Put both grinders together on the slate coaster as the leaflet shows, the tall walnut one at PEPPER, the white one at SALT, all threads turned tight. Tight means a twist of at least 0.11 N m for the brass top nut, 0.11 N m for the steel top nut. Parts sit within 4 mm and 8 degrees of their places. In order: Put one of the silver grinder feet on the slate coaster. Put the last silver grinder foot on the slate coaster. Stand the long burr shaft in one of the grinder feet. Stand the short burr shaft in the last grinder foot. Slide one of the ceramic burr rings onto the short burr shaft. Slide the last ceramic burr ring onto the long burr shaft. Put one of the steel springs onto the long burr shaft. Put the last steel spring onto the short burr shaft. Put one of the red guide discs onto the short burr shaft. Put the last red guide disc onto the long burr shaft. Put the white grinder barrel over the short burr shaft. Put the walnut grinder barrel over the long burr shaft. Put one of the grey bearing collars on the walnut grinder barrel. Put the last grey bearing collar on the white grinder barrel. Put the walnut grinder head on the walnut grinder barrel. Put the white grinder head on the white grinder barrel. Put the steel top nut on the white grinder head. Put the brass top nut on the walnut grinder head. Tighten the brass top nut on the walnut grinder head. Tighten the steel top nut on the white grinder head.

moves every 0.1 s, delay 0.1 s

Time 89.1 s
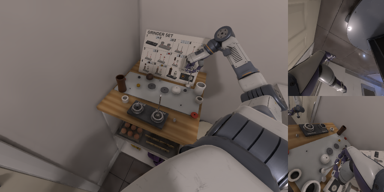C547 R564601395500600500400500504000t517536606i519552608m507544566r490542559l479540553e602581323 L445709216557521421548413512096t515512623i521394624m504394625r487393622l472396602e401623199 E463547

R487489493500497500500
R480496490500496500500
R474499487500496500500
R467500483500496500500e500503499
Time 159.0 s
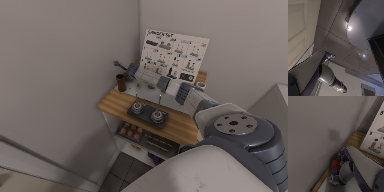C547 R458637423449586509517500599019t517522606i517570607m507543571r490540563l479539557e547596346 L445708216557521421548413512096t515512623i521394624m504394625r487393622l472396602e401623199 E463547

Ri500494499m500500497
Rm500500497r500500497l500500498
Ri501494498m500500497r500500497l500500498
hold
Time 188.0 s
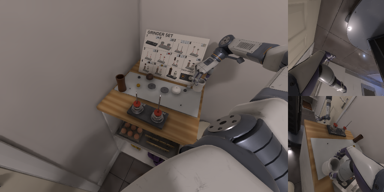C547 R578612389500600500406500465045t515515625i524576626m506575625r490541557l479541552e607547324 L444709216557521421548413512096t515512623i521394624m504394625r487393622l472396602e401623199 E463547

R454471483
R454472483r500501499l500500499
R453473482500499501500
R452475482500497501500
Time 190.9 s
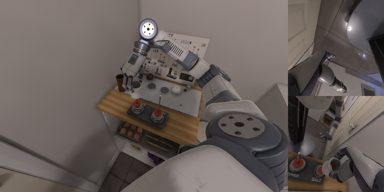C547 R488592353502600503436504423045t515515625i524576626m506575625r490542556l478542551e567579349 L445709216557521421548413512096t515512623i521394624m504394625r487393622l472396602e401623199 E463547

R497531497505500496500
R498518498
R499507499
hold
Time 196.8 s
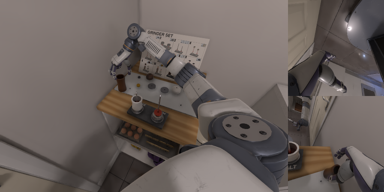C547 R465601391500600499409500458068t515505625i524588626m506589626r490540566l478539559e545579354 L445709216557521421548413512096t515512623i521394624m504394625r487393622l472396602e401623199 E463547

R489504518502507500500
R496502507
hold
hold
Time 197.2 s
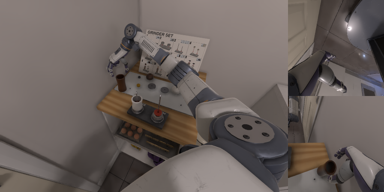C547 R461603397500600500406500466068t515505625i524588626m506589626r490540566l478539559e538577355 L445709216557521421548413512096t515512623i521394624m504394625r487393622l472396602e401623199 E463547

hold
hold
hold
R500510500
R500520501
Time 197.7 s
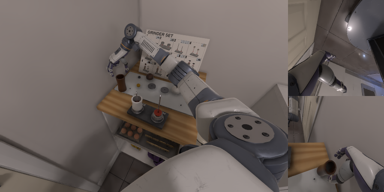C547 R461603397500600500406500466068t515505625i524588626m506589626r490540566l478539559e538577355 L445709216557521421548413512096t515512623i521394624m504394625r487393622l472396602e401623199 E463547

R499525501
R499522501e502506498
R500513500
hold
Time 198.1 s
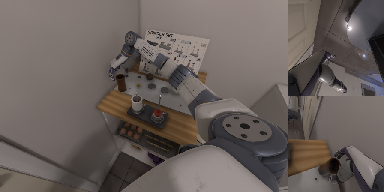C547 R461612398500600500406500465068t515505625i524588626m506589626r490540566l478539559e539580354 L445709216557521421548413512096t515512623i521394624m504394625r487393622l472396602e401623199 E463547

hold
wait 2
Rt500504500i500496500m500495500
hold
Ri500496500m500495500
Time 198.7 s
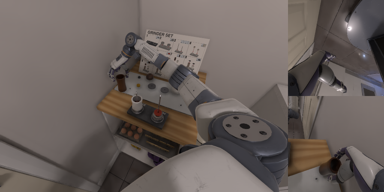C547 R461612398500600500406500466067t515506625i524587626m506588626r490540566l478539559e539580354 L445709216557521421548413512096t515512623i521394624m504394625r487393622l472396602e401623199 E463547

Rt500503500i500495500m500495500
Rt500503500m500495500
Rt500504500i500495500m500495500
Rt500504500i500495500m500495500
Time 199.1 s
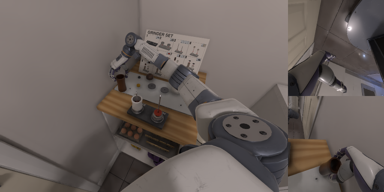C547 R461612398500600500406500466057t515510625i524582626m506582626r490540566l478539559e539580354 L445709216557521421548413512096t515512623i521394624m504394625r487393622l472396602e401623199 E463547

Rt500504500i500495500m500495500
Rt500504500i500494500m500494500
Rt500505499i499497499m500498499
Rt501516498i499493499m500494498r500500498l501500499
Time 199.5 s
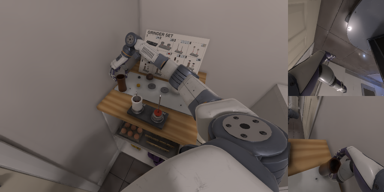C547 R461612398500600500406500466048t515512625i524576626m506575626r490540566l478539559e539580354 L445709216557521421548413512096t515512623i521394624m504394625r487393622l472396602e401623199 E463547

Rt502527494i499489497m500489496r500500497l501500497
Rt502530494i499486498m500487496
Rt502530493i498484497m500485496r500500497
Rr500500497l500500498
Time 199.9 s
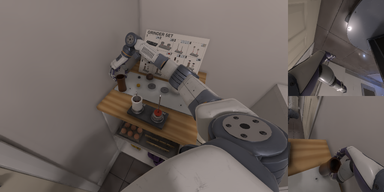C547 R461612398500600500406500466046t515515624i524576625m506575625r490540563l479540556e539580354 L445709216557521421548413512096t515512623i521394624m504394625r487393622l472396602e401623199 E463547

Rl500500498
Rr500500497l500501498
R500497499
R501485498r500501497l500501498
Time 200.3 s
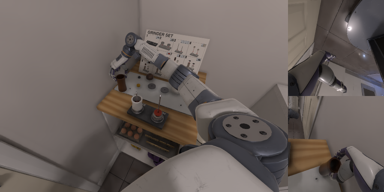C547 R461612398500600500406500466045t515515624i524576625m506575625r490540560l479540554e539580354 L445709216557521421548413512096t515512623i521394624m504394625r487393622l472396602e401623199 E463547

R504472496
R511462488
R519459479r499501498l500501498
R524458474
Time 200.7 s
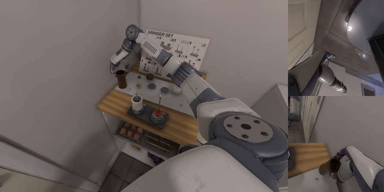C547 R464601394500600501406500466045t515515624i524576625m506575625r490541558l478541552e542578354 L445709216557521421548413512096t515512623i521394624m504394625r487393622l472396602e401623199 E463547

R525459473499500500500
R525459473t503530493r500502499
R525460473499499500500
R527463471499497500500e526486498
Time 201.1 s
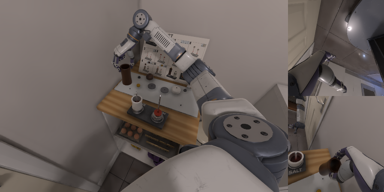C547 R473586385500600501406500466045t515515624i524576625m506575625r490542556l478542551e553575354 L445709216557521421548413512096t515512623i521394624m504394625r487393622l472396602e401623199 E463547

R529467468499494500500
R532473465499491500500
R534478463499489500500
R535482463499488500500
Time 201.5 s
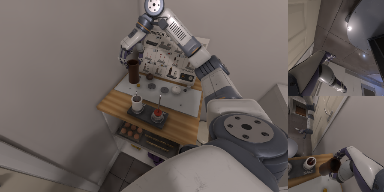C547 R485573372500600500409500459045t515515624i524576625m506575625r490543556l478542551e564570353 L445709216557521421548413512096t515512623i521394624m504394625r487393622l472396602e401623199 E463547

R535483462499488500500
R535484462499488500500
R535485461499490500500
R535485462499492500500
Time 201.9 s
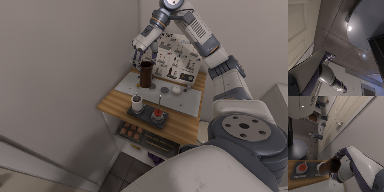C547 R501565355500600501418500443045t515515624i524576625m506575625r490543556l478542551e576568349 L445709216557521421548413512096t515512623i521394624m504394625r487393622l472396602e401623199 E463547

R534487464499493500500
R527495471499494500500
R518503480499496500500e527489482
R508505490e515492489
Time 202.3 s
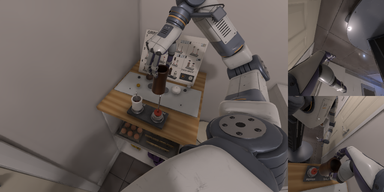C547 R513562342500600501423500436045t515515624i524576625m506575625r490543556l478542551e589564342 L444709216557521421548413512096t515512623i521394624m504394625r487393622l472396602e400623200 E463547

Re507496495
hold
R500500501
hold
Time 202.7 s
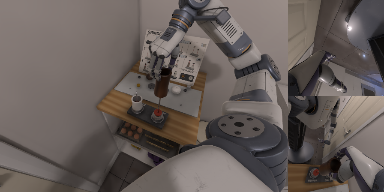C547 R514563340500600500423500436045t515515624i524576625m506575625r490543556l478542551e593561338 L445709216557521421548413512096t515512623i521394624m504394625r487393622l472396602e401623199 E463547

hold
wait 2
R500514500501500499500
R500528499501500498500
R499539498502500497500
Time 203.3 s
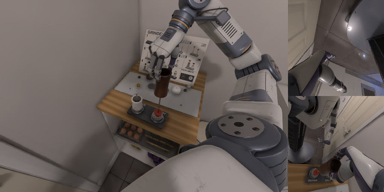C547 R514564340500600500424500436045t515515624i524576625m506575625r490543556l478542551e594561338 L445709216557521421548413512096t515512623i521394624m504394625r487393622l472396602e401623199 E463547

R497543497503500497500
R496545496504500496500
R495544496504500496500
R496540497503500497500
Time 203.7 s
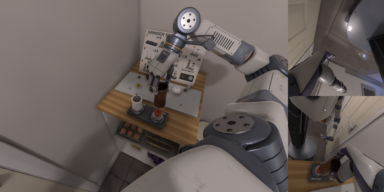C547 R514581339505600504424506436045t515515624i524576625m506575625r490543556l478542551e600559333 L445709216557521421548413512096t515512623i521394624m504394625r487393622l472396602e401623199 E463547

R497532498503500498500
R499519498
hold
R500500500500500500500
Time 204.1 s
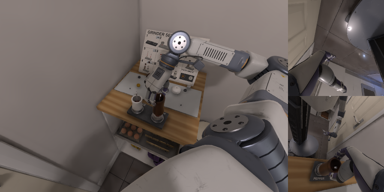C547 R512595338509599508424512436045t515515624i524576625m506575625r490543556l478542551e601559332 L445709216557521421548413512096t515512623i521394624m504394625r487393622l472396602e401623199 E463547

hold
hold
R500501500
R500503499
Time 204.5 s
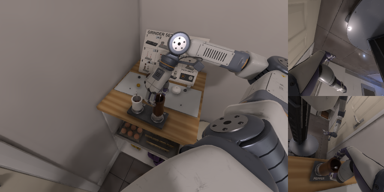C547 R512595338509599508424512436045t515515624i524576625m506575625r490543556l478542551e601559332 L445709216557521421548413512096t515512623i521394624m504394625r487393622l472396602e401623199 E463547

R500506499
R500506500
R499506500
R499506500
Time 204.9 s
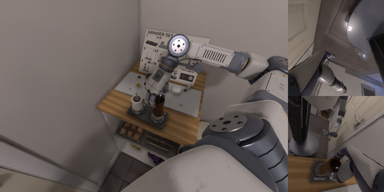C547 R512597338509599507424511436045t515515624i524576625m506575625r490543556l478542551e601559331 L445709216557521421548413512096t515512623i521394624m504394625r487393622l472396602e401623199 E463547

R499506499
R499505499t504530493
R499505500
R500505500
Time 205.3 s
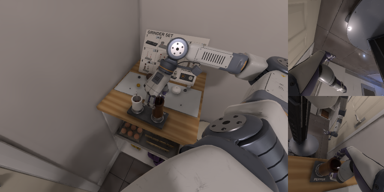C547 R512599338509599508424512436045t515515624i524576625m506575625r490543556l478542551e601559331 L445709216557521421548413512096t515512623i521394624m504394625r487393622l472396602e401623199 E463547

R501504501
R502503501
R502502502
R503502502499500501500
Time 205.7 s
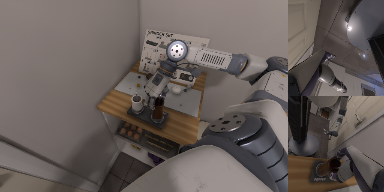C547 R512601338509599508424511436045t516515624i524576625m506574625r490543556l478542551e602559331 L445709216557521421548413512096t515512623i521394624m504394625r487393622l472396602e401623199 E463547

R504502503498500502500
R505502504497500504500
R505502504496500505500
R505504504496500505500t501530493
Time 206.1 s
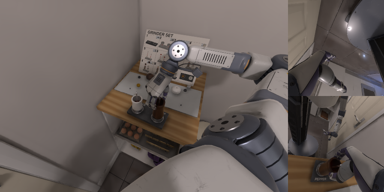C547 R514602339506600505424508436045t517515624i524576625m506574625r490543556l478542551e603556329 L445709216557521421548413512096t515512623i521394624m504394625r487393622l472396602e401623199 E463547

R503505503497500504500
R501505502498500502500
R500502501
R500501500
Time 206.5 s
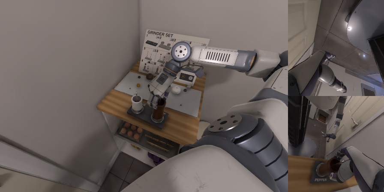C547 R515603340500600500424500435045t516515624i524576625m506575625r490543556l478542551e605552327 L445709216557521421548413512096t515512623i521394624m504394625r487393622l472396602e401623199 E463547

hold
hold
Rt501524496i499487498m500488497
Rt500509499i500495499m500495499
Rt500499500i500501500m500501500
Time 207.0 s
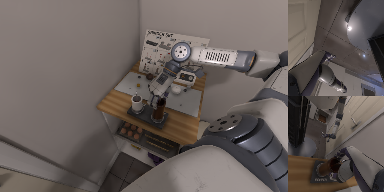C547 R515603340500600500424500435045t516515624i524576625m506575625r490543556l478542551e605552327 L445709216557521421548413512096t515512623i521394624m504394625r487393622l472396602e401623199 E463547

Rt500497500i499503500m500503500
Rt500496500i499505500m500505500
Rt500489500i500513500m500514500r500499502l500499501
Rt500492500i500510500m500511500r500498506l501498505
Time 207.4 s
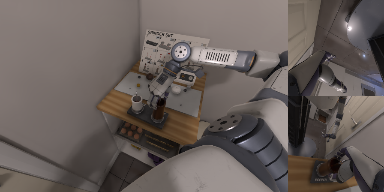C547 R515603340500600500424500435052t515511625i524579625m506578626r490543556l478542551e605552327 L445709216557521421548413512096t515512623i521394624m504394625r487393622l472396602e401623199 E463547

Rt500496500r500499505l500498504
R500499500r500499503l501498504
R500489500r500498504l500499504
R500476500t500501500
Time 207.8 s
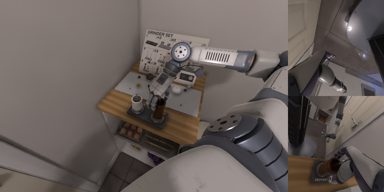C547 R515603340500600500424500435069t515504625i524589625m506589626r490541561l478539555e605552327 L445709216557521421548413512096t515512623i521394624m504394625r487393622l472396602e401623199 E463547

R500464500r500499503l500501503
R500459500r500500502l501500502
R500462500
R500471500499500500500r500501501
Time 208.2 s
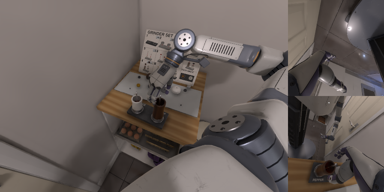C547 R515591340500600501424500435069t515505625i524589625m506589626r490539565l478539559e605552328 L445709216557521421548413512096t515512623i521394624m504394625r487393622l472396602e401623199 E463547

R500484500
hold
hold
hold
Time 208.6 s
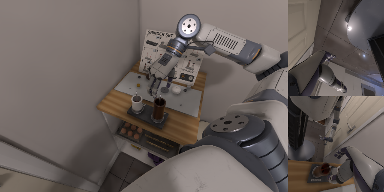C547 R515583340500600500424500436069t515505625i524589625m506589626r490540566l479539560e603555329 L445709216557521421548413512096t515512623i521394624m504394625r487393622l472396602e401623199 E463547

R505501516t500502500i500499500m500499500
R510502533t500507500i500497500m500496499r500500499l500501498
R514506547t500502500i500499500m500498500r499500500l500500499
R515512552t500499500m500501500r500500501
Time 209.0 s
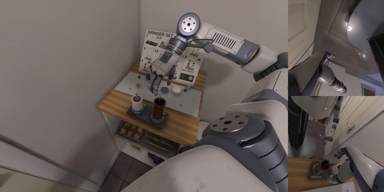C547 R517583346500600500424500435065t515507625i524588625m506587625r490540566l479539560e602556331 L445709216557521421548413512096t515512623i521394624m504394625r487393622l472396602e401623200 E463547

R515521551m500502500r500500501l500500501
R515528549
R515534546
R513538543e486516509
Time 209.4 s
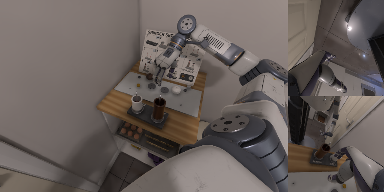C547 R522590367499600499424499436066t515507625i524587625m506588625r490540566l479539559e597565335 L445709216557521421548413512096t515512623i521394624m504394625r487393622l472396602e401623199 E463547

R512544539e486516508
R510547534
R509550531
R509549529
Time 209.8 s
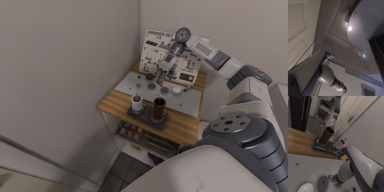C547 R527607383499600499424499436066t515506625i524588625m506588625r490540566l479539560e591572338 L445709216557521421548413512096t515512623i521394624m504394625r487393622l472396602e401623199 E463547

R508542524
R506532518
R503518510
hold
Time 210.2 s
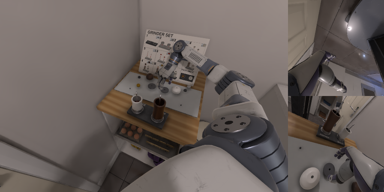C547 R530623392500600499424499435066t515506625i524588625m506588625r490540566l479539560e584579341 L445709216557521421548413512096t515512623i521394624m504394625r487393622l472396602e401623199 E463547

R500501500
hold
hold
hold
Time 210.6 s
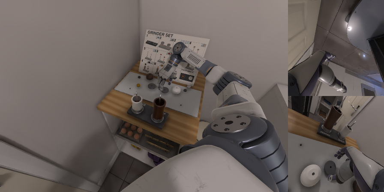C547 R531626393500600500424500435066t515506625i524588625m506588625r490540566l479539560e583580341 L445709216557521421548413512096t515512623i521394624m504394625r487393622l472396602e401623199 E463547

hold
R500508501
R500515501
R500519501
R500517500
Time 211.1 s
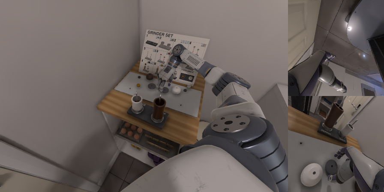C547 R531630394500600500424500435066t515506625i524588625m506588625r490540566l479539560e583581341 L445709216557521421548413512096t515512623i521394624m504394625r487393622l472396602e401623199 E463547

R500511500
hold
hold
hold
Rt500504500i500495500m500495500
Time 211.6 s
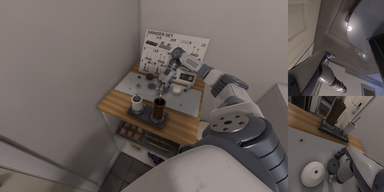C547 R531633394500600500424500435066t515506625i524588625m506588625r490540566l479539560e582583341 L445709216557521421548413512096t515512623i521394624m504394625r487393622l472396602e401623199 E463547

hold
Rt500504500m500495500
Rt500504500i500495500m500495500
Rt500504500i500495500m500495500
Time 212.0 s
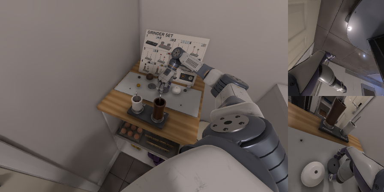C547 R531633394500600500424500435057t515510625i524583625m506583625r490540566l479539560e582583341 L445709216557521421548413512096t515512623i521394624m504394625r487393622l472396602e401623199 E463547

Rt500504500i500495500m500495500
Rt500504500i500495500m500495500
Rt500504500i500495500m500495500
Rt499499500i500495500m501500500
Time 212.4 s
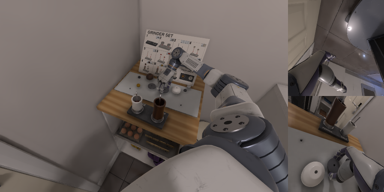C547 R531633394500600500424500435048t515514625i524577626m506577625r490540566l479539560e582583341 L445709216557521421548413512096t515512623i521394624m504394625r487393622l472396602e401623199 E463547

Rt500504499i500498499m500499499
Rt501513498i499496499m500495499r500500497l500500498
Rt502521497i499493499m499491498l501500497
Rt501521497i499491499m500491498r500500497
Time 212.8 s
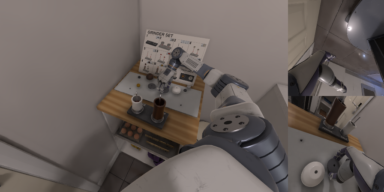C547 R531633394500600500424500435046t515515624i524576625m506576625r490540565l478539559e582583341 L445709216557521421548413512096t515512623i521394624m504394625r487393622l472396602e401623199 E463547

Rt501521496i499488498m500489497r500500497l501501497
Rr500500497
Rr500500497l500500498
Rr500500497l500500498
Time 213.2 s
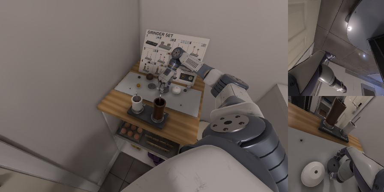C547 R531633394500600500424500435045t515516624i524575625m506576625r490540561l479540555e582583341 L445709216557521421548413512096t515512623i521394624m504394625r487393622l472396602e401623199 E463547

R500497499
R499484498r500501497l500501498
R498468495
R496456487500499500500
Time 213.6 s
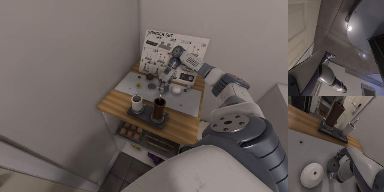C547 R530629393500600500424500435043t515517624i524575625m506574625r490541558l479541553e582582341 L445709216557521421548413512096t515512623i521394624m504394625r487393622l472396602e401623199 E463547

R494450479500498500500t502520496r500501499l500501498
R493448474500497500500e517479495
R492448472500497500500e515480495
R491451470499497500500r499501499e512482496
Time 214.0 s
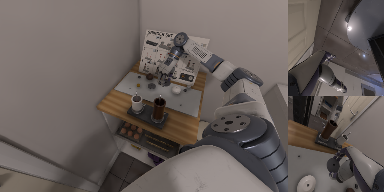C547 R528609385500600500426500433043t515517624i524575625m506574625r490542557l478542551e588575340 L445709216557521421548413512096t515512623i521394624m504394625r487393622l472396602e401623199 E463547

R490453467499497501500
R489459463499497500500
R487463458499496500500
R486468454499495500500
